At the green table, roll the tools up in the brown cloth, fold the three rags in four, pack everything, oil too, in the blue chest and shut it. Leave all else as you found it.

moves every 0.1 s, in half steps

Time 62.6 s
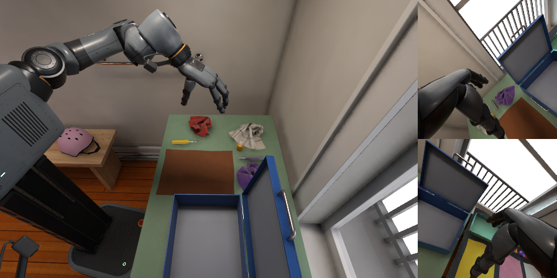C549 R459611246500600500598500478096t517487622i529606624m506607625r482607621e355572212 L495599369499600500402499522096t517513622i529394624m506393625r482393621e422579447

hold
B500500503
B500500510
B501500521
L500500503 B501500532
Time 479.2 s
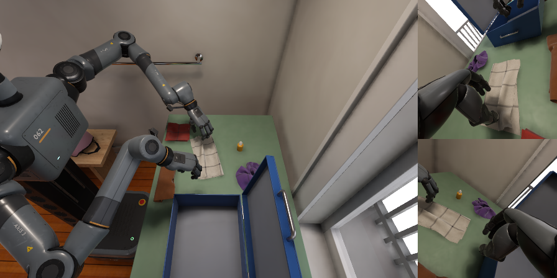C549 R477663353500599512600500504022t517527623i525566625m506566624r486566621e408641271 L485686418499600500428500569049t517486624i527421625m506420624r484420621e402605487

R505488462506504501500 L512510477500526500500
R506488461506504501500 L512510477500526500500
R508490460506502501500 L512510477500528500500
R508490457504502499500 L514512473500530500500
R507490458506504501500 L515512472500532500500
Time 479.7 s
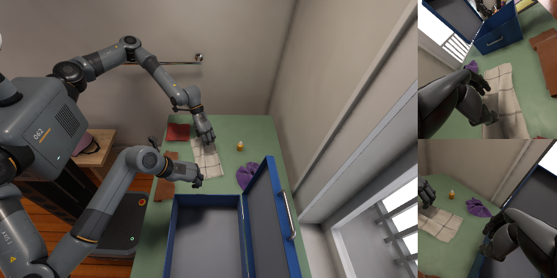C549 R479660343500599517600500501022t517527623i525566625m506566624r486566621e402639264 L489689411499600500448500586049t517486624i527421625m506420624r484420621e410608481

R508490457506504501500 L516514469499534498500e533522470
R507492455506504501500 L516514469497536497500e536524468
R509494454506502501500e475490474 L514518470496534498500
R509496454506502501500 L514520473497528500500
R509492454506502498500 L513520479499520498500
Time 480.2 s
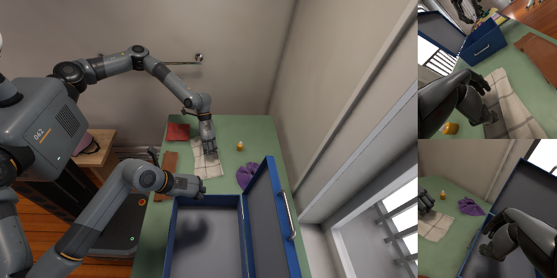C549 R482657331500598522600500498022t517527623i525566625m506566624r486566621e395636258 L493693403500600497476503597049t517486624i527421625m506420624r484420621e419615473

R505498459506502501500 L507526486499512498500
R506496466504502499500 L502528493500506500500
R505498472 L500530497500502500500
R503500482503500500500 L502524499
R501500489 L502516499
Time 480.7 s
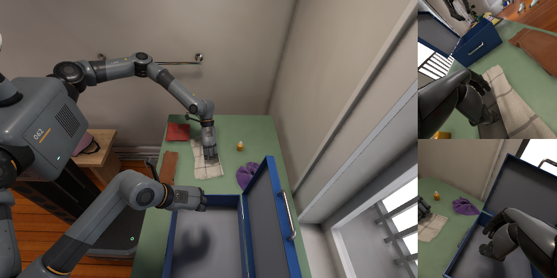C549 R483657323501597526600500497022t517527623i525566625m506566624r486566621e390635254 L494700401500600497482503598049t517486624i527421625m506420624r484420621e421621469

R501500494 L500510500
hold
hold
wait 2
L500502500
L500506500
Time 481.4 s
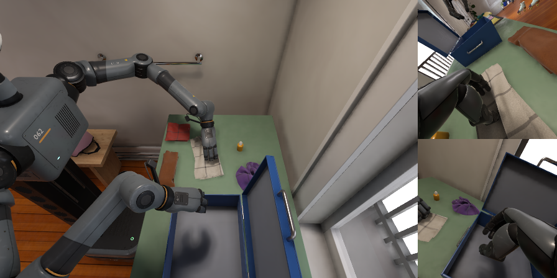C549 R483657322501597526600500497022t517527623i525566625m506566624r486566621e390635254 L494702401500600497482503598049t517486624i527421625m506420624r484420621e421621468

L500508500
L500506500
L500506500
hold
hold
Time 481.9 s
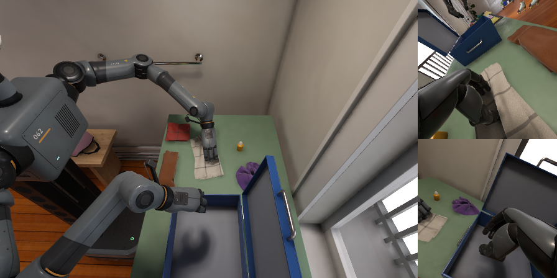C549 R483657322501597526600500497022t517527623i525566625m506566624r486566621e390635254 L494703401500600497482503598049t517486624i527421625m506420624r484420621e421622468

L500508500
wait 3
Lt500495500i500505500m500505500r500505500
hold
Li500505500m500505500r500505500
Lt500495500i500505500m500505500r500505500
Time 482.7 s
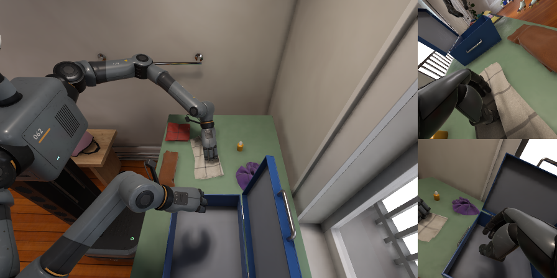C549 R483657322501597526600500497022t517527623i525566625m506566624r486566621e390635254 L494703401501600497482503598042t517485624i526426625m506426624r485425621e421622468

L499506498i500505500m500505500r500505500
Lt500495500i500505500m500505500r500505500
Lt500494500i500505500m500505500r500505500
Li500505500m500505500r500505500
L499508498t500494500i500505500m500505500r500505500
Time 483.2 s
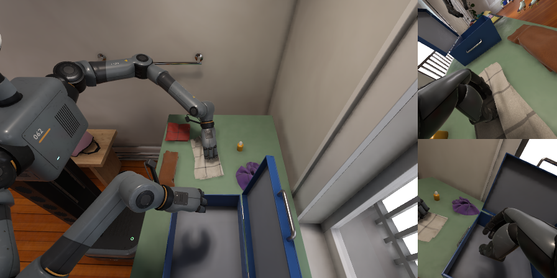C549 R483657322501597526600500497022t517527623i525566625m506566624r486566621e390635254 L494703401501600497482503598030t517481624i525434625m506434625r486433621e421622468

Lt500493499i500505500m500505500r500505500
Lt500493499i500505500m500505500r500505500
L499506498t500493500i500505500m500505500r500505500
Li500505500m500505500r500505500
L499506498t501494500i499505500m500505500r500505500
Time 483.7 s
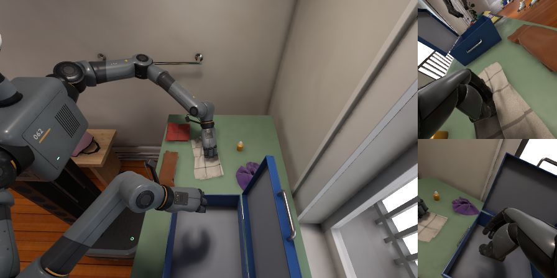C549 R483657322501597526600500497022t517527623i525566625m506566624r486566621e390635254 L494703401501600497482503598016t516475624i525441625m506442625r486441621e421622468

L497508497t501493500i499505500m500505500r500505500
Lt501492500i499506500m500505500r500505500
Lt500493500i499506500m500505500r500505500
Lt500492499i499507499m500506499r500505500
Lt500492499m500506499r500505500
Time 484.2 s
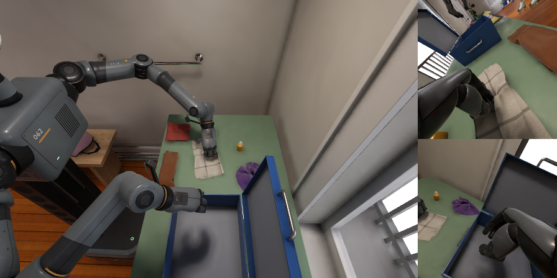C549 R483657322501597526600500497022t517527623i525566625m506566624r486566621e390635254 L494703401501600497482503598001t516467624i524449625m506449625r487449621e421622468

Lt501492500i500504499r500505500
Lt501494499i500504499m500501500
L498508501t502486496i499509497m500504498
Lt503479492i499513495m500507497
Lt503478492i499513495
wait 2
Lt503478492
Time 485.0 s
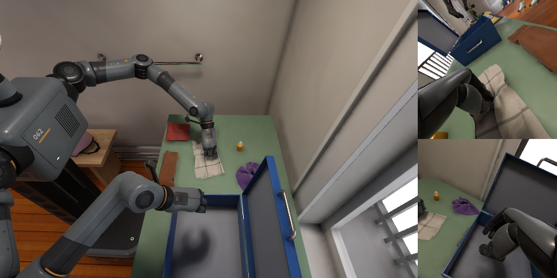C549 R483657322501597526600500497022t517527623i525566625m506566624r486566621e390635254 L494703401501600497482503598000t516465624i524451624m506451625r487453621e421622468

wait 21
L500502500
hold
L499494498
L497486500501500502500
L500480500
L500478500503502500500
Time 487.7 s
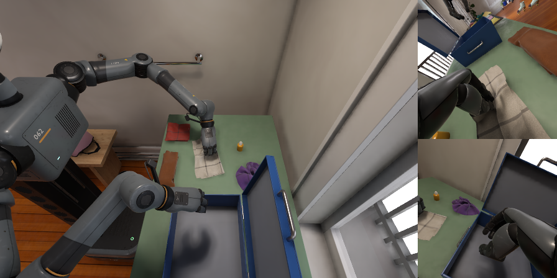C549 R483657322501597526600500497022t517527623i525566625m506566624r486566621e390635254 L494700401500600497482503598000t516465624i524451624m506451625r487453621e421621468

L500476500
L500478500
L500478500
L500478500501502502500
L500478500
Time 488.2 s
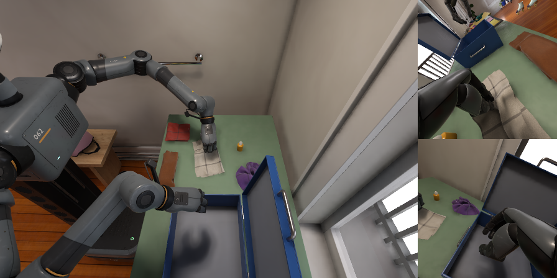C549 R483657322501597526600500497022t517527623i525566625m506566624r486566621e390635254 L494694401500600499484501599000t516465624i524451624m506451625r487453621e421618469

L500480500503500500500
L500484500
L500488500
hold
hold
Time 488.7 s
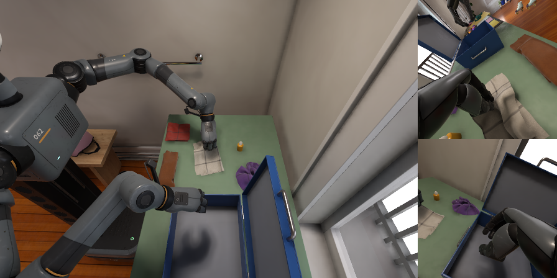C549 R483657322501597526600500497022t517527623i525566625m506566624r486566621e390635254 L494691401500600500484500599000t516465624i524451624m506451625r487453621e421616470

hold
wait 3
L500496500
L500492500500502500500
L500482500
L498476501500502500500
